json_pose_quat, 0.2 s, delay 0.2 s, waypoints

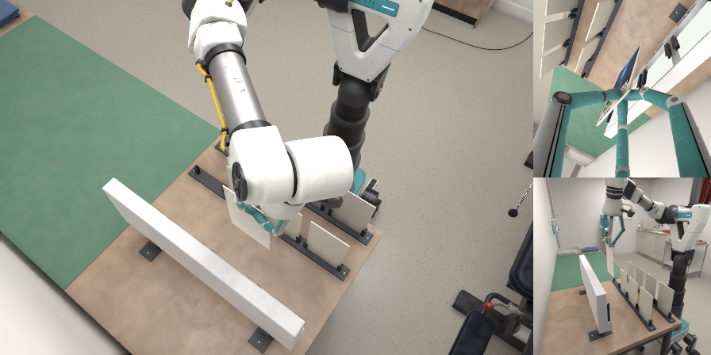R 572 22 409, -7 -37 -93, 100 -7 -5, 0, tips 0 -6 199, 2 4 199, -5 4 198. Base. Camera 848 219 1103, -43 -27 -86, -53 85 0
{"arm": {"position": [0.572, 0.022, 0.409], "rotation": [0.113, 0.714, 0.674, -0.153], "gripper": 0.000, "thumb": [0.000, -0.006, 0.199], "index": [0.002, 0.004, 0.199], "middle": [-0.005, 0.004, 0.198]}, "base": [0.000, 0.000, 0.000]}

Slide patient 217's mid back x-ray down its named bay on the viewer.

{"arm": {"position": [0.572, 0.021, 0.410], "rotation": [0.113, 0.714, 0.674, -0.152], "gripper": 0.028, "thumb": [0.000, 0.015, 0.190], "index": [-0.021, -0.012, 0.185], "middle": [0.019, -0.011, 0.186]}}
